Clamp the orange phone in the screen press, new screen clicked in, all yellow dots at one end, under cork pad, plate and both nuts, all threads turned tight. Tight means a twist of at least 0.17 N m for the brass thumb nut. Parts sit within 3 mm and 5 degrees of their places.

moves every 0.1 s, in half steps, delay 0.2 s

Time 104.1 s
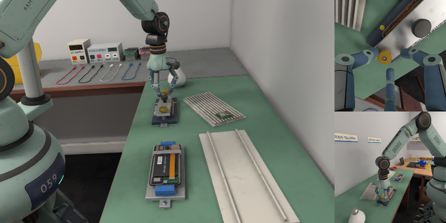C527 R487592476500600500403500477046t500466647i525515646m475515646e444470427

R467500499t500504499
R468500514t500505499
R473500530t500506498
R483500548t500504499
R502500548
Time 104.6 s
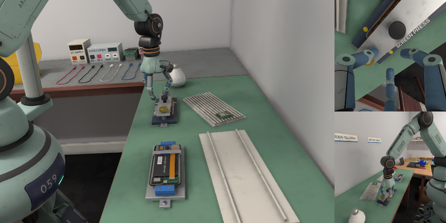C527 R480593473500600500402500478043t500471647i525515646m475515646e441468427

R518502537
R530502520t500496501
R534500503t500495501
R532500486t500495501
R531500474
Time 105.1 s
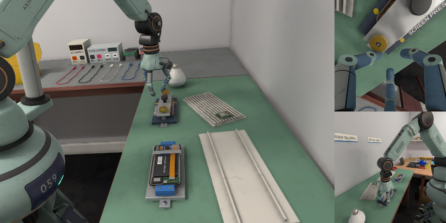C527 R483593482500600500403500477040t500474646i525515646m475515646e443472431

R528502477t500498501
R523502493
R515500503t500501500
hold
hold
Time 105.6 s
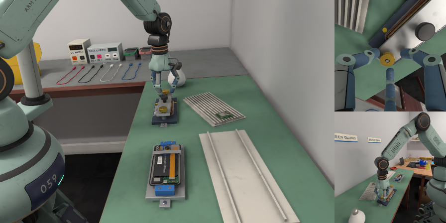C527 R490593479500600500403500477044t500469647i525515646m475515646e446473430

Rt500501500
Rt500506500i497498501m504498501
hold
R500500500500502500500t500506500i496498500m504498500
R500500500500504500500t500506500i495497500m505497500
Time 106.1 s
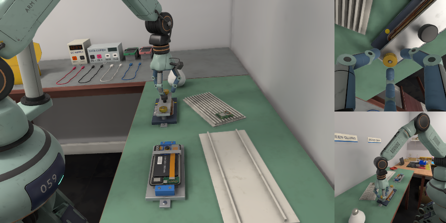C527 R490593479500600500403500477040t500473647i525514647m476514647e446473430

R500500500500506500500t500506500i495497500m505497500
R500500500500516500500t500506500i495497500m505497500
R500500500500532500500t500501500i495497500m505497500
R499502498500564500500i495497499m505497499
R499502498500598500500t500504499i497499499m502498499
